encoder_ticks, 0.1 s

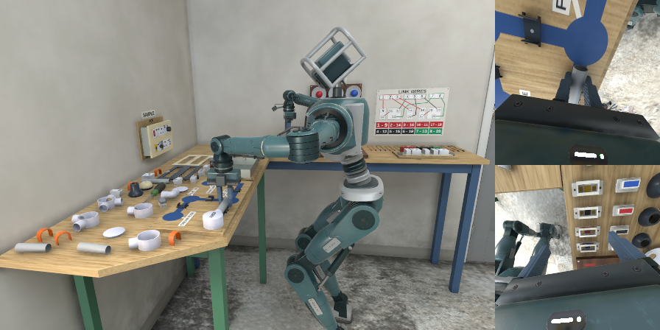R joints 120 90 -100 124 -80 104 -163, 325 -387 1002, 5 2 -100, 30 -95 0, 110. L joints 94 88 -99 110 -91 84 120, 369 440 879, 0 -2 -100, -99 -14 0, 23. Torso joints 338. Base. Camera -43 1318 1277, 33 -91 -26, -94 -34 -4
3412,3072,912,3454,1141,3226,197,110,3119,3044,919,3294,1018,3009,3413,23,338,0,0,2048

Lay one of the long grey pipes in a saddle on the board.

3412,3072,911,3454,1141,3226,197,110,3119,3043,919,3298,1007,3013,3424,36,339,0,0,2048
